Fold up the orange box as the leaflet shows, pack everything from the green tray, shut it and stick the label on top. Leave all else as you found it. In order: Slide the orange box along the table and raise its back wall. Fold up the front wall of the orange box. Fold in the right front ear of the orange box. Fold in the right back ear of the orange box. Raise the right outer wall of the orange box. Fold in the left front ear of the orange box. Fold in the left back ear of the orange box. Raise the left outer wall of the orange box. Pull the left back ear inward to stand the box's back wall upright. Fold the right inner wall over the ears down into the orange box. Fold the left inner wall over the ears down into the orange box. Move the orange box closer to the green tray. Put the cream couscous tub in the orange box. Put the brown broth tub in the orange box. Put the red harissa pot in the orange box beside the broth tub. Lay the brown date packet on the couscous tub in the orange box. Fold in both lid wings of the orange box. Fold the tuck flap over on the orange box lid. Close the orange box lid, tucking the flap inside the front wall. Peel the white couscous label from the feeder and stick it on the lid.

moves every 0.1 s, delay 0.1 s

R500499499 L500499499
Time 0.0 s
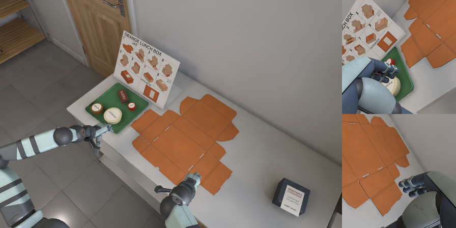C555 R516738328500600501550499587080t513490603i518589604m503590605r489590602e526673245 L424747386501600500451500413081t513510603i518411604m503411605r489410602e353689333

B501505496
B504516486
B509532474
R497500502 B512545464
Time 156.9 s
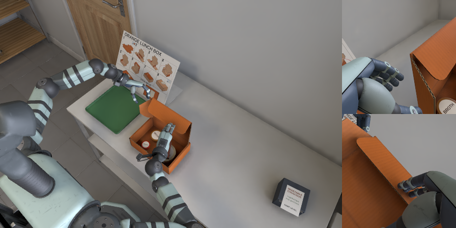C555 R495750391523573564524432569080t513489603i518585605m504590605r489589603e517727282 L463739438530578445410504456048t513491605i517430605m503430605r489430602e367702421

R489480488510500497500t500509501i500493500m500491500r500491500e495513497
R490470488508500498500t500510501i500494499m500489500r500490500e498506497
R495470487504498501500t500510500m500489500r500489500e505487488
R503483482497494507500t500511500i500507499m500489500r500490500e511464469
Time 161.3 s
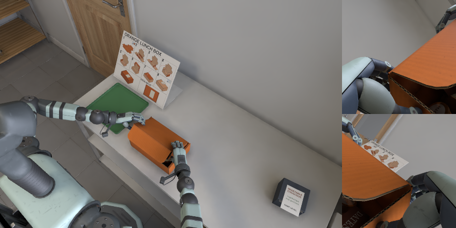C555 R503760376476574562509438578049t513508605i518570605m503570605r490570602e517718260 L460757409566574489426562475049t513492605i518430606m503430605r489430602e340723414

Rt501502500
R502499498t501499500i501500500m500503500r500503500 Lt501496500i500500499m500501500r500502500
R511494491t501495500i500504500m500506500r500506500 Lt500492499i500502499m500502499r500505500
R514487484496503500500t501494500i500505500 Lm500502500
R501475478489509500500t501494500 Li500504500m500503500r500504500
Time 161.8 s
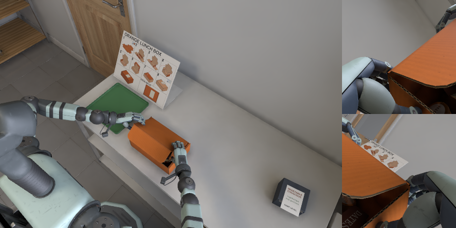C555 R504759374476575562509438578052t513507605i518571605m503572605r490573602e517717259 L460757409566574488426562475047t513490604i518429605m503431605r489432602e340723414

R483469481483514499500t499498500 Lt501495500i500505500m500503500r500503500
R468475494479517499500i500501500 Lm500503500r500503500
R461486509479517499500e515491548 Lt501498500i500503500m500502500
R461495522481515498500 Lt501499500m500501500
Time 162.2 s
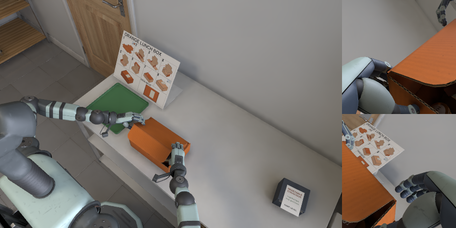C555 R500749368485586548524456587060t513502605i518575605m503575605r490576602e517709255 L460757409566574489426562475042t512486604i518430605m503433605r489436602e340723414

R464500528485513498500 Lt501500500i500502500
R470504528491509498500
R476507523495504500500 Lt501500500
R489510514492501503500
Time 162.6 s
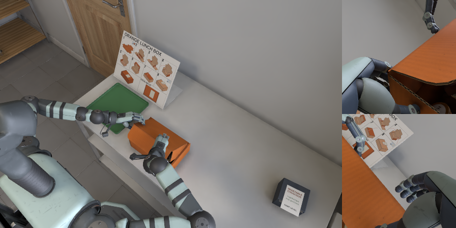C555 R485748379494595532538473588060t513503605i518575605m503575605r490576602e521702289 L460757409566574488426562475042t513487604i518430605m503433605r489438602e340723414

R499512507490500504500e495500519 Li500501500
R502512503497500501500e500510505 Lt501500500
R502512501505500498500t500501500
R504512502506500498500
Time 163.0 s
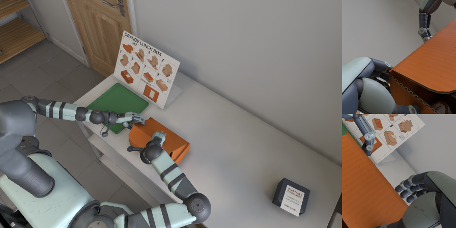C555 R482753383491597523540482590061t513502605i518575605m503575605r490576602e519703298 L460757409566575488425562475043t512488604i518430605m503434605r489438602e340723414

R505512504503500499500t500502500 Lt500499500
R506512507500500500500 Lt500502500i500499500m500496500r500492500
R506512507497500501500 Lt501503500
R506511506497500502500t500503500i499500500 Lm500497500
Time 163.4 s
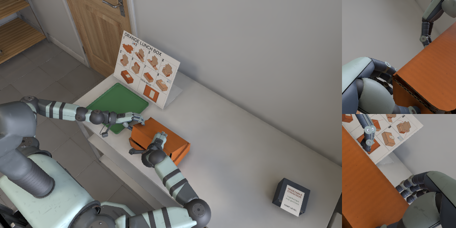C555 R484758386493596527539477589062t513501604i518576605m503576605r490576602e519708296 L459757409566575489425562475047t512491604i518431605m503432605r489434602e340723414

R504509504498500501500t500504500
R502506501 Lt502499501
R501503500499500500500t499506500i500499500 Lt502498501
Lt502497501
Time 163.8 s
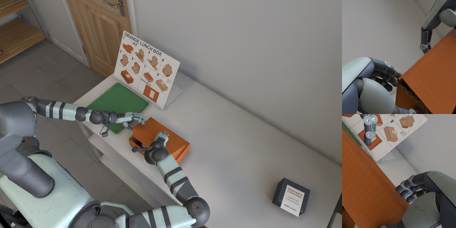C555 R485760387492597525540480590063t513500604i517576605m503576605r490576602e519709297 L460757409566574489426562475051t511494604i518430605m503431605r489430602e340723414

Rt499507500 Lt503496500
Lt503496500
Rt499508500m500498500 Lt503496500
Rt499508500 Lt503496500
Rt499508501i500498500
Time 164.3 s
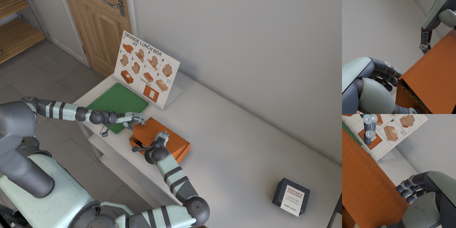C555 R486760387492597524540481590063t513501604i517577605m503577605r490576602e519708297 L459757409566575489425562475050t512493605i518430605m503431605r489430602e340723414

Rm500497500 L499499500t503496500
Rt499509501i501497501 L491496506t504495500
R501502499501499500500 L482493513499499502500
R499506497504498499500 L476491516497499508500t501499500
R497510494507499497500t499508500m500497500 L475489515495501514500t498502500
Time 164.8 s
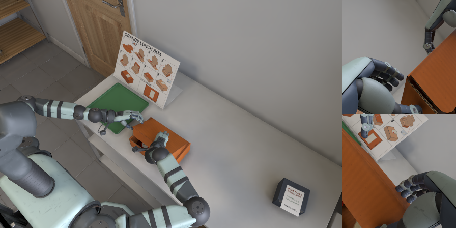C555 R486761387492597525539480590061t513503605i518576606m504576605r490576602e519709297 L456756412565575488425561475046t515489605i518430605m503431605r489430602e337720413

R495513493510500496500 L476488514494502518500
R494514492511500496500i500497500 L475487514493502521500t498502500
R494513492511500496500m500497501 L475487513492501523500
R495511492509500496500t500505500m500496501 L475488513492501523500e510484505
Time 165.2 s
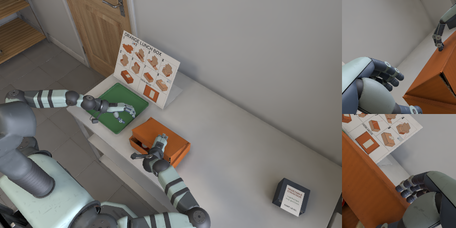C555 R485765386497593537538467587059t512505605i518576606m503577605r490576602e519716289 L445752418545587480412539472047t513490605i518430605m503431605r489430602e332710413

R495508491501500498500 L478490511493501519500
R494506490491501500500t501504500m500494500e500485515 L483492508495501515500
R494503491485502500500t501503500i500496500m500493499e501470533 L485493507496502513500
R496503492482501500500m500492499e497462544 L487495506496502511500
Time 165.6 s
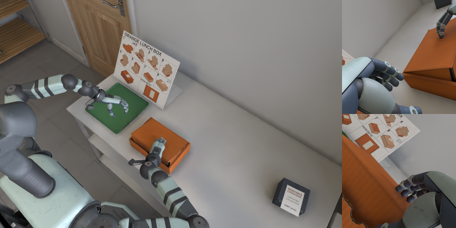C555 R483768383500592538537464586059t512505605i518576605m503579606r489577602e519719287 L435747423520593471405511470048t513491605i518430605m503431605r489430602e336704415

R499505495475501500500t501500500e490457555 L493497503498501507500
R502505498470502500500t500496500i500501500m500494500
R502505500473503503500i500502500
R501509499478502505500t500496500m500498500
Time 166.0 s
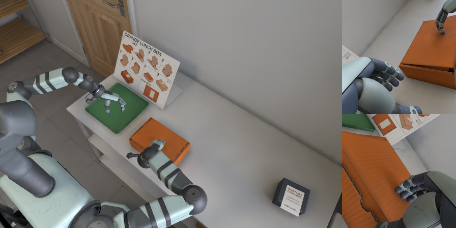C555 R481769381500600507538493592054t513507605i518573605m503573605r489576602e515702308 L432746424510594467404500472048t513491605i518430605m503431605r489430602e339701416

R501508499486500505500
R501506498492499504500i500501500m500502500
R500508497m500504500
R500508497497500501500e498500504
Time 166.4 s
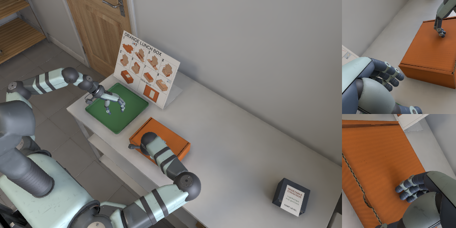C555 R481770381494599487539515591057t513503605i518575605m503571605r489576602e512699314 L431746424510594467404500472048t513491605i518430605m503431605r489430602e339701416

Rm500504500
hold
Rm500504501
Ri500502501
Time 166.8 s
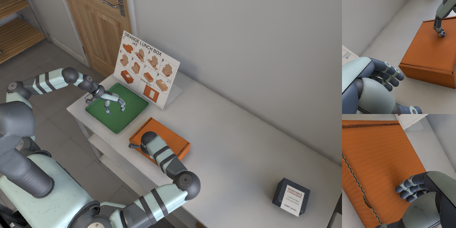C555 R481770381493599486539515591058t513503605i518575605m503574605r489576602e512698315 L432746424510594467404500472048t513491605i518430605m503431605r489430602e339702416

R500507496t500501500i500498501m500500501r500499500 L501499502500499501500t500502500i500499500m500498500r500499500
R500492496t500504500i500494500m500495500r500496500e498486501 L504500524503495505500t500505500i500495500m500495500r500495500
R500474496499499499500t500508500i500490500m500491500r500492500e496467499 L509502551506491510500t500506500i500494500m500494500r500494500
R500469493508500496500t500510500i500490500m500489500r500490500e499466491 L512503565507488513500
R499479487518501492500t500511500i500491500r500489500 L511502563507488513500i500498500
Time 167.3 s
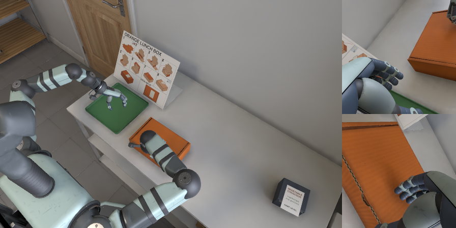C555 R482764381495599487539514591047t513508605i518568606m503568605r490571602e511688313 L434747439504596472407493463057t513495605i518425605m503426605r489425602e351698419

R501491489527502488500t500509500i500495500m500495500r500495500 L506500540506492509500
R503496496533502486500t500503500i500496500m500496500r500495500 L502499514
R507498498526501489500t500503500r500496500
R510498496514501494500t500507499i500494499m500497500r500497500
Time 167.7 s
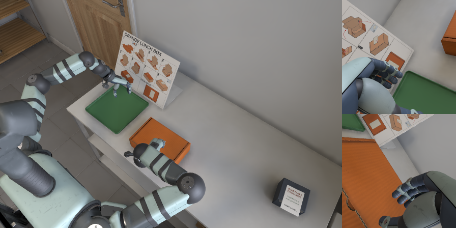C555 R483760379510597520540477589031t513517605i518561606m503561605r490563602e514689309 L436747453496597478412486454060t513497605i518424605m503424605r489424602e360695420

R514498495508501496500t500501500i500499500m500499500
R514499495507500497500t500501500
R514498495507500497500t500498500i500502500m500501500
R513498494507500498500
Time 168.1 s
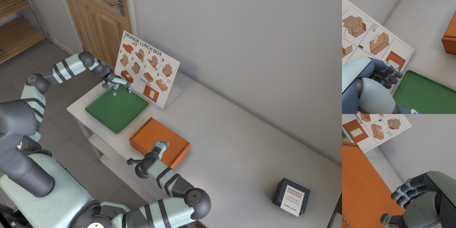C555 R489760378518592535539461583026t513520605i518558606m503559605r490560602e519696297 L436748453496597478412486454060t513497605i518424605m503424605r489424602e359695420

R512497495507500498500
R514496496507500497500
R523495493508500496500
R536496486509500496500
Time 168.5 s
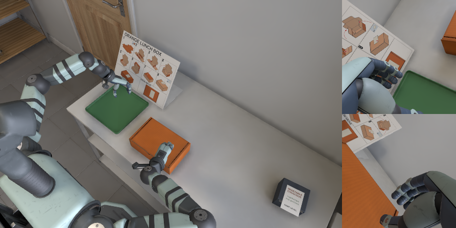C555 R495760375521588543538452579028t513519604i518559605m503560605r490560602e521700284 L436747453496598478412486454060t513497605i518424605m503424605r489424602e359695420

R545496480511501496500 L500499499
R552496475511501495500
R559496471511501495500
R563497468510500495500
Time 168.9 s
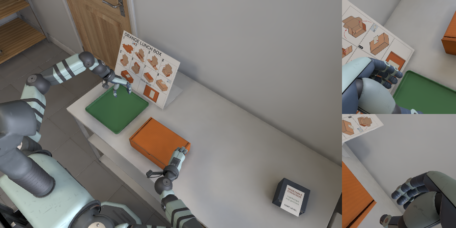C555 R513759368527580553535440572028t513519604i518559605m503560605r490560602e520704268 L436748453496597478412486454060t513497605i518424605m503424605r489424602e360695420

R563498466509500496500
R562499465507500497500
R562498465506501497500
R562499464506501497500
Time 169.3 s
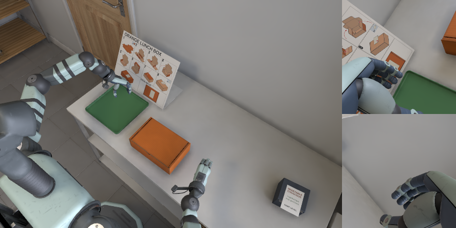C555 R540758354531571563532430564028t513519604i518559605m503560605r490560602e515705250 L436747453496598478412486454060t513497605i518424605m503424605r489424602e360695420

R561499465507500497500
R542499475
R518499489502500499500
hold
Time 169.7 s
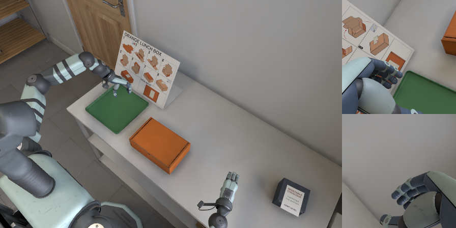C555 R563757340534565568529424558028t513519604i518559605m503560605r490560602e514706246 L436747453496598478412486454060t513497605i518424605m503424605r489424602e360695420

hold
hold
hold
R499498500
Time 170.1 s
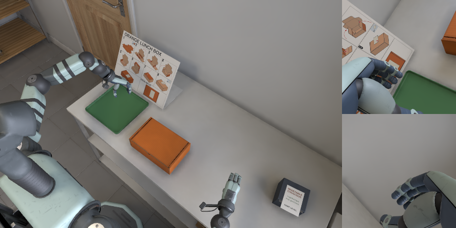C555 R564757340534564568529423557028t513519604i518559605m503560605r490560602e514706247 L436747453496598478412486454060t513497605i518424605m503424605r489424602e360695420

R499497500 L498500500
L498500500
hold
hold
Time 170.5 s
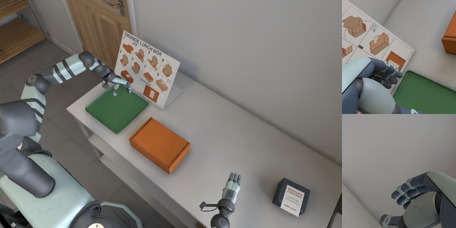C555 R564757340534564568529423557028t513519604i518559605m503560605r490560602e514706246 L436748453496598478412486454060t513497605i518424605m503424605r489424602e360695420

B500499500
B500493499
B500482498
B500469497
B499458497
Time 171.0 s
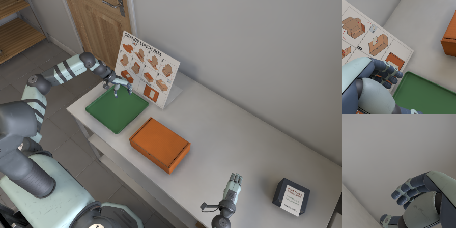C555 R566756339535564568529424558028t513519604i518559605m503560605r490560602e516706244 L438748452496597478412486454060t513497605i518424605m503424605r489424602e362695418

B499449496
B499442495
B499438494
B499438494
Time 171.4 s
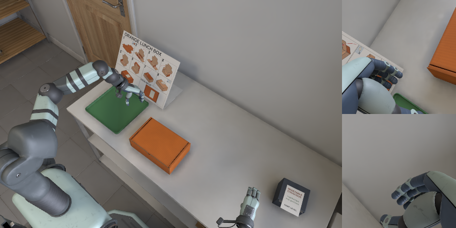C555 R582757322535564568530423557028t513519604i518559605m503560605r490560602e531706229 L456748437496598478412486455060t513497605i518424605m503424605r489424602e379695406

B499440494
B499444495
B499451496
B500460496
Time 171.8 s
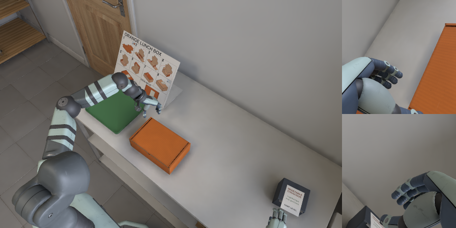C555 R603757302536564567531423556028t513519604i518559605m503560605r490560602e549706211 L478748419495598478411486457060t513497605i518424605m503424605r489424602e400695389

B500471497
B500483498
hold
hold
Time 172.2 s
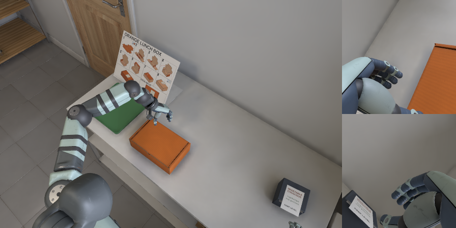C555 R613757292537564567532423556028t513519604i518559605m503560605r490560602e558706200 L489748410495598479411486457060t513497605i518424605m503424605r489424602e411695380

hold
R499499499
hold
hold
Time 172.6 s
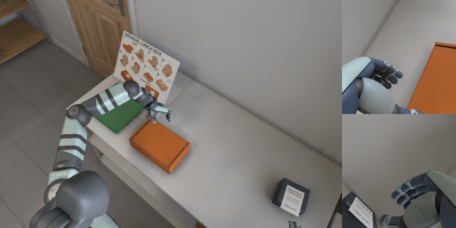C555 R612756293537564567531423556028t513519604i518559605m503560605r490560602e558706201 L488748411495597478411486457060t513497605i518424605m503424605r489424602e411695381

hold
hold
R507517510503501498500
R516535520506502497500
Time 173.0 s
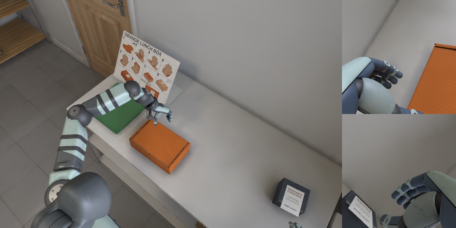C555 R612757292537564567531423556028t513519604i518559605m503560605r490560602e558706200 L489748410495598478411486457060t513497605i518424605m503424605r489424602e411695381

R518544528507501496500
R517538528506501496500
R514525527504500498500
R513511525503501499500
